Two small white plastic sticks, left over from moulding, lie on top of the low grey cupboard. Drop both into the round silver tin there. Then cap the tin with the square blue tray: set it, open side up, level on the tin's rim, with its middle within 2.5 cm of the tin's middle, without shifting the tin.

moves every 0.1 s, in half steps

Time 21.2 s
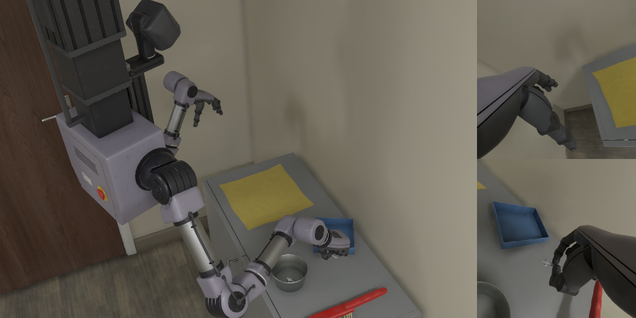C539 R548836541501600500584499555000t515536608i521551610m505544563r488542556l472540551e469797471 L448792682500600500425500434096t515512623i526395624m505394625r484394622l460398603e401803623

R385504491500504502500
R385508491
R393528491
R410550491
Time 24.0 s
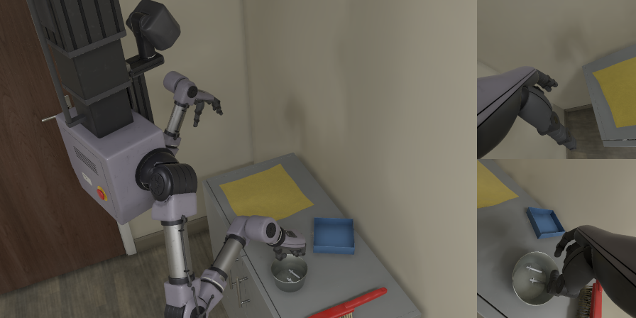C539 R517830539501600500585500552014t515526608i523567610m505544574r489540566l473538559e444798465 L448792682500600500425500434096t515512623i526395624m505394625r484394622l460398603e401803622

hold
hold
hold
R500492500e505488495 L500492500e500492500
R500478500e505472495 L500476500e500476500
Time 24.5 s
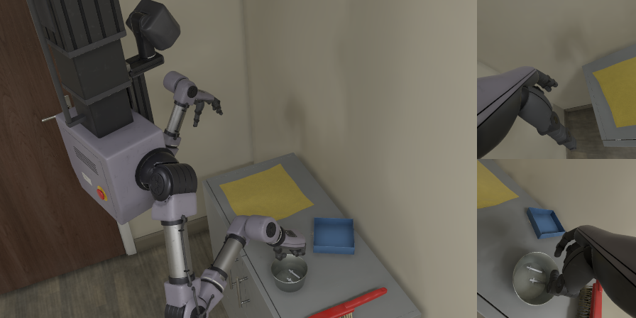C539 R517830539500600500585500552014t515526609i523567610m505544574r489540566l473538559e445798464 L448791682500600500425500434096t515512623i526395624m505394625r484394622l460398603e401802622

R500462500e505458495 L500460500e500462500
R500448500500500500500e508452494 L500448500e503454503
R500446500e510452494 L500448500e505454505
R500454500e505456497 L502454500e503456503
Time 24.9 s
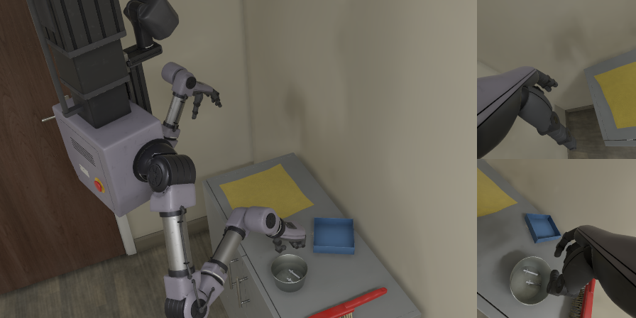C539 R517820539500600500585500552014t515526609i523567610m505544574r489540566l473538559e446788463 L448781682500600500425500434096t515512623i526395624m505394625r484394622l460398603e402793623

R500462500e500460500 L500460500e500460500
R500460500e500458500 L500460500e500460500
R500460500e500458500 L500460500e498458500
R502458500e500458500 L500458500e500458500
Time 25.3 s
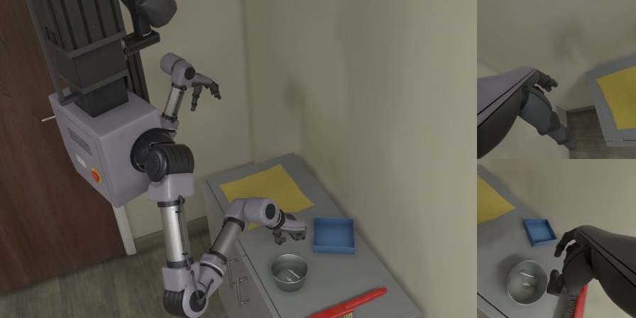C539 R517811539500600500585500552014t515526609i523567610m505544574r489540566l473538559e447780463 L448773682500600500425500434096t515512623i526395624m505394625r484394622l460398603e402785623

R500462500e498460501 L500462500e499460498
R500470500e490464506 L500470500e493464494
Re490480506 Le491480494
hold
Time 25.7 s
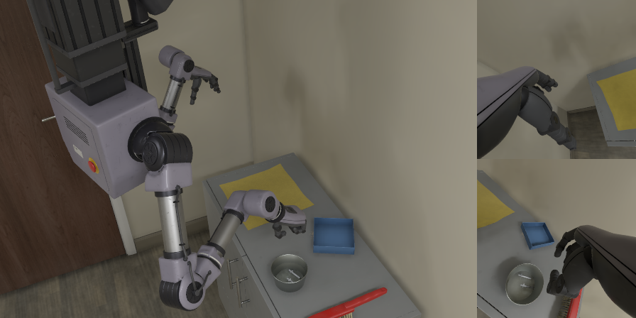C539 R517805539500600500585500552014t515526609i523567610m505544574r489540566l473538559e445773464 L448767682500600500425500434096t515512623i526395624m505394625r484394622l460398603e401778622

hold
hold
hold
hold
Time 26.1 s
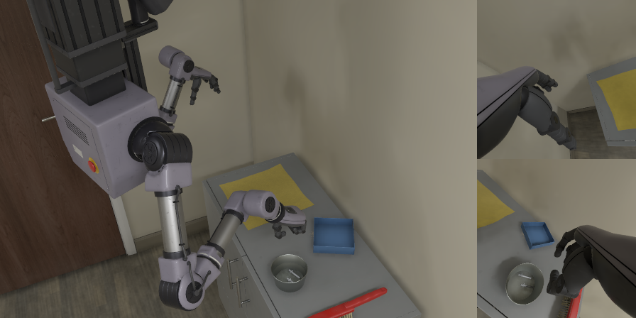C539 R517806539500600500585500552014t515526609i523567610m505544574r489540566l473538559e445773464 L448767682500600500425500434096t515512623i526395624m505394625r484394622l460398603e401778622

B509501500
B524503500
B537505500
B540505500
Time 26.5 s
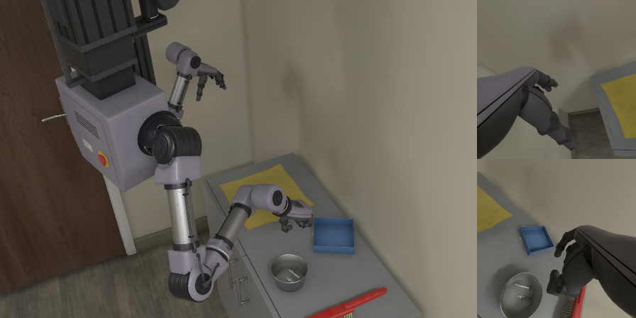C539 R524806547500600500585500552014t515526609i523567610m505544574r489540566l473538559e450773470 L455767690500600500425500434096t515512623i526395624m505394625r484394622l460398603e406778628

B532504500
B516502500
hold
L497502497
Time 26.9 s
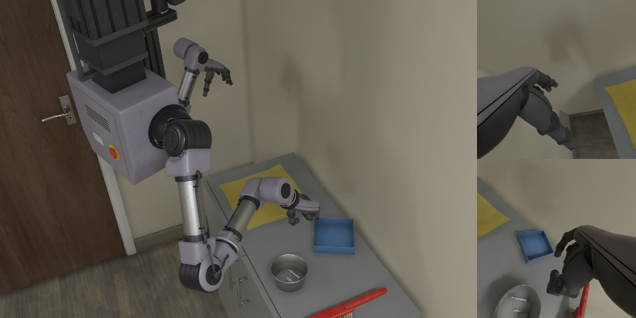C539 R528806552500600500585500552014t515526609i523567610m505544574r489540566l473538559e457773477 L459767695500600500425500434096t515512623i526395624m505394625r484394622l460398603e412778635

hold
hold
hold
hold
R515514506501528502500
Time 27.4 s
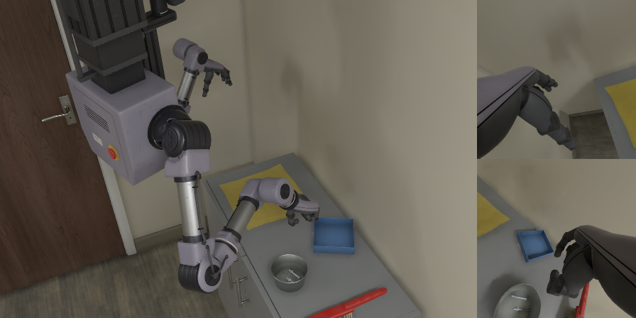C539 R528806551500600500585500552014t515526609i523567610m505544574r489540566l473538559e456773477 L459767695500600500425500434096t515512623i526395624m505394625r484394622l460398603e412778635

R530526513501556502500
R532532522501570504500
R534532520501572504500
R535534517501572502500
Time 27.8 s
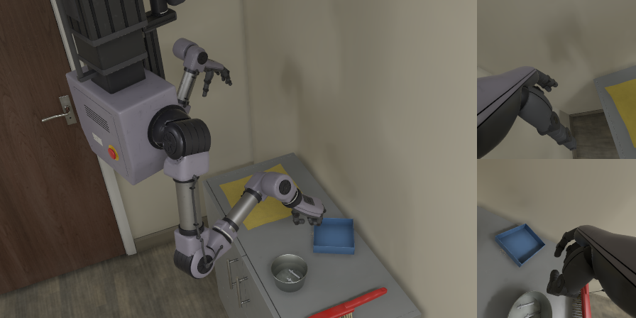C539 R534812555497600502599502510014t515526609i523567610m505544574r489540566l473538559e449785503 L459767695500600500425500434096t515512623i526395624m505394625r484394622l460398603e412778635

R535534517501572502500
R535534519501572504500
R537532519499570504500
R535532517499570504500
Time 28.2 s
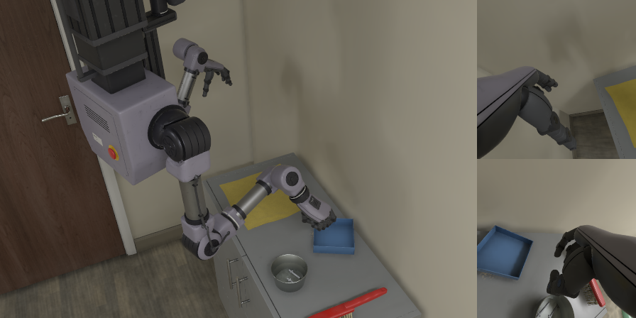C539 R542819558496600505592506461014t515526609i523567610m505544574r489540566l473538559e454789522 L459767695500600500425500434096t515512623i526395624m505394625r484394622l460398603e412778635

R535532517501572502500
R535530519501570502500
R533532518501570504500
R533532516501568504500
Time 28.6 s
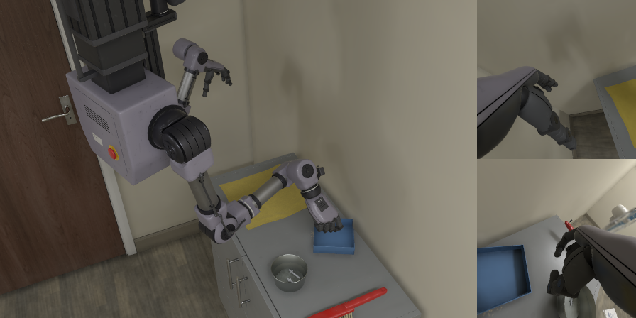C539 R549826562497600508560509420014t515526609i523567610m505544574r489540566l473538559e466787536 L459767695500600500425500434096t515512623i526395624m505394625r484394622l460398603e412778635

R536532515501568504500
R535532517501570504500
R531528518501566504500
R518516510500542502500
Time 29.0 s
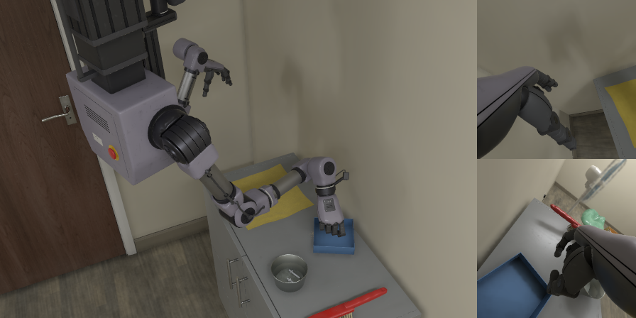C539 R556832565499599510515510402014t515526609i523567610m505544574r489540566l473538559e481782546 L459767695500600500425500434096t515512623i526395624m505394625r484394622l460398603e412778635

R508506502500516500500
hold
hold
hold
